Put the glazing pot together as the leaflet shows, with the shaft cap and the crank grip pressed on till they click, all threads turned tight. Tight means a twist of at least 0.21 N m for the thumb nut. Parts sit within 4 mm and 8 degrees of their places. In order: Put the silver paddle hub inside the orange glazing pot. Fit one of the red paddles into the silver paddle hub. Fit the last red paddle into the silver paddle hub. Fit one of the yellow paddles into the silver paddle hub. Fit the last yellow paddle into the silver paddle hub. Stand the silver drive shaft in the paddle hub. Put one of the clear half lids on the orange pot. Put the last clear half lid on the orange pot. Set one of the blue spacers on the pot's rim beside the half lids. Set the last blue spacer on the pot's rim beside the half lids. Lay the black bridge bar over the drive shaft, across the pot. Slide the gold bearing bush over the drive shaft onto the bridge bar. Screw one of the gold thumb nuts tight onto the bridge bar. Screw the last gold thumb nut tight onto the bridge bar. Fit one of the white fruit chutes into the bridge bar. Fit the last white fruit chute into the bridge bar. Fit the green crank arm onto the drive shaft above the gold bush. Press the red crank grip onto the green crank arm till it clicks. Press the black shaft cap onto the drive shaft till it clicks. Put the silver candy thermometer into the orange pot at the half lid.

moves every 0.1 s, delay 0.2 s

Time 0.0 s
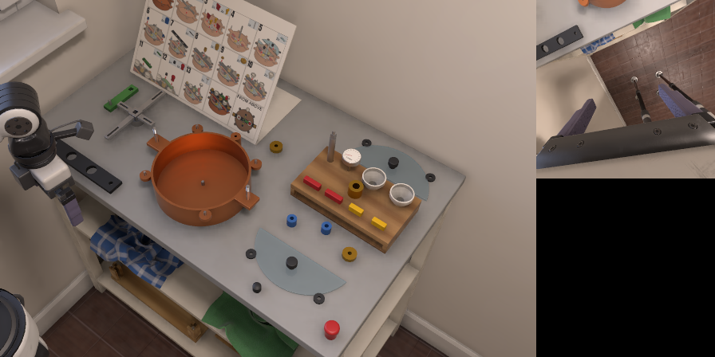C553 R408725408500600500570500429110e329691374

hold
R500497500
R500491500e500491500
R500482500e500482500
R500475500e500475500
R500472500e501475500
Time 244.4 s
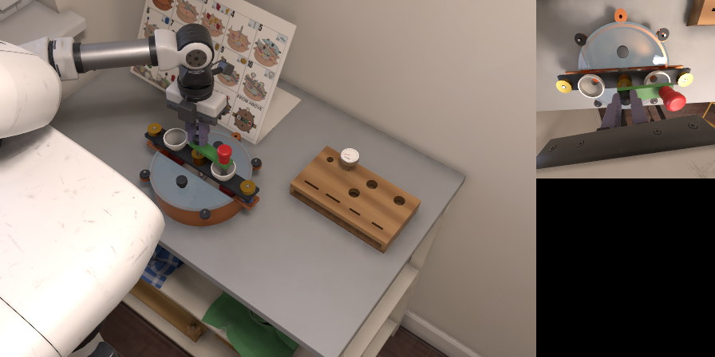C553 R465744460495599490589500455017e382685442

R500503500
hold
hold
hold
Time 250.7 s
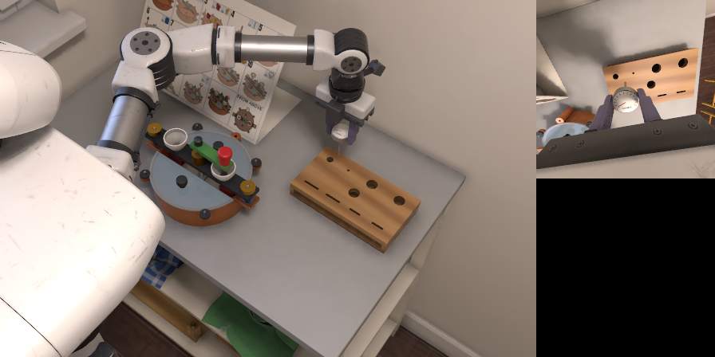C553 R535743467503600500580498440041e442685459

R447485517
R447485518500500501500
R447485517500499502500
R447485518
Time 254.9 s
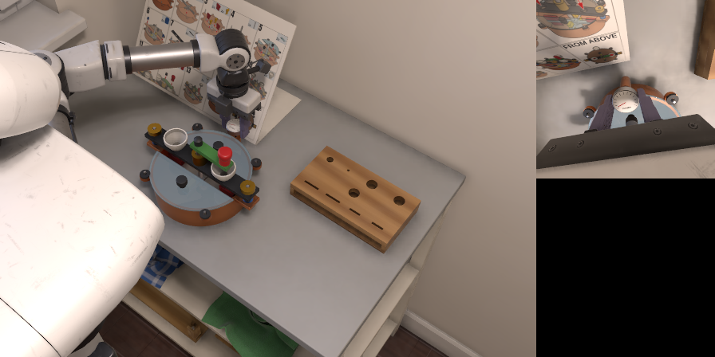C553 R483762484499600499582500442041e400695454

hold
hold
hold
hold
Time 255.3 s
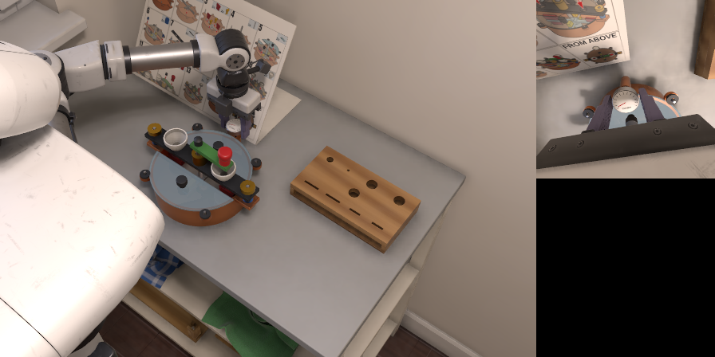C553 R483762484499600499582500442054e400695454

hold
hold
hold
R500492501
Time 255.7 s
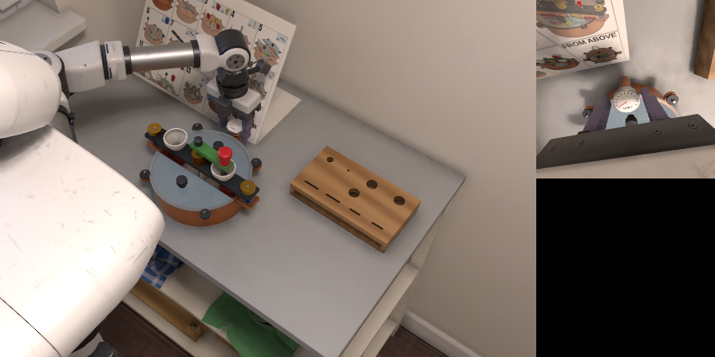C553 R483762484499600499582500442054e400696454

R500482501500500500516
R500469500
R500460500
R500452500
R500449499501500500500
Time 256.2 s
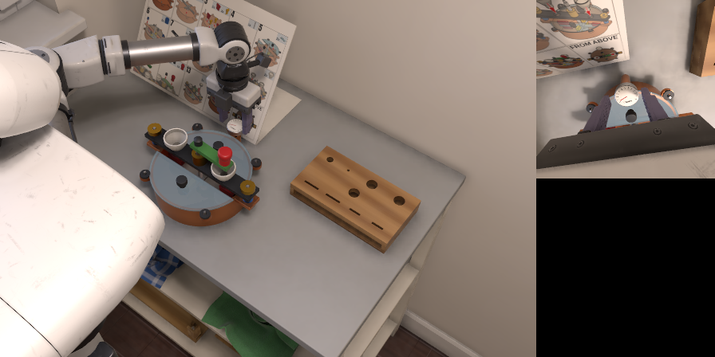C553 R483754484499600499582500442054e400690453

R498449494
R495451488501500499510
R489459476
R485470466
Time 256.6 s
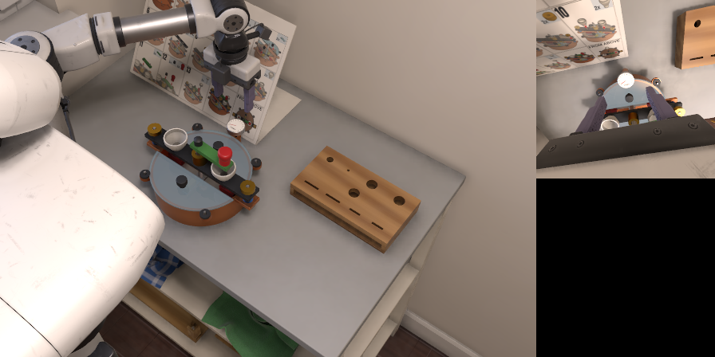C553 R482731482500600500582500442080e398680451

R483483462
R484493465
R488499474
R493500483
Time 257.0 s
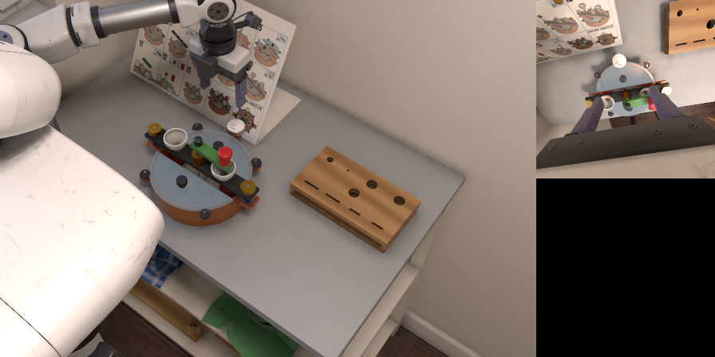C553 R476723468500600501582500442080e390675445

R497501492
hold
R500500500
hold
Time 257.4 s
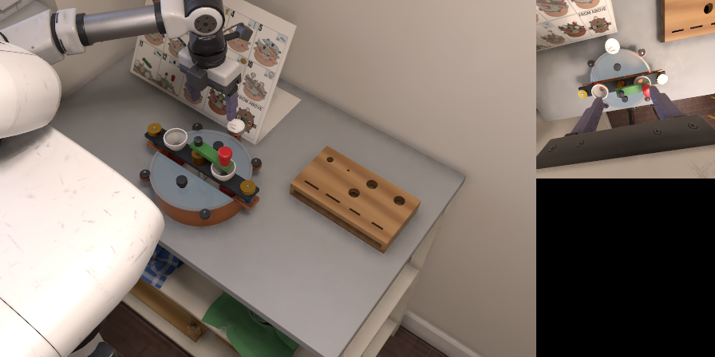C553 R474723463500600500582500442080e387675443

hold
hold
hold
hold
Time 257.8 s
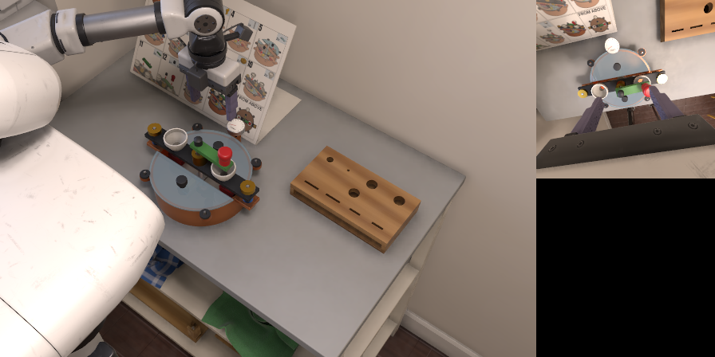C553 R474723463500600500582500442080e387675443

hold
hold
hold
hold
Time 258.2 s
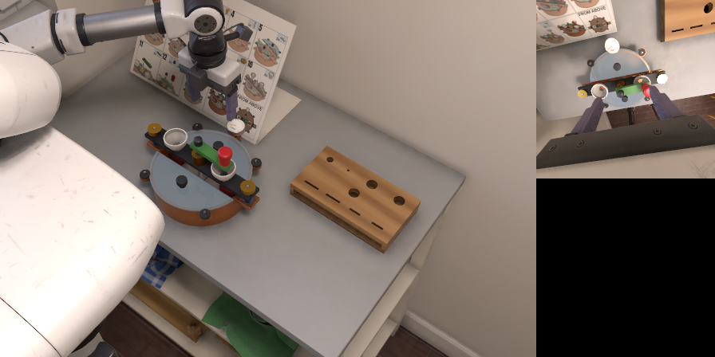C553 R474723463500600500582500442080e387675443

done
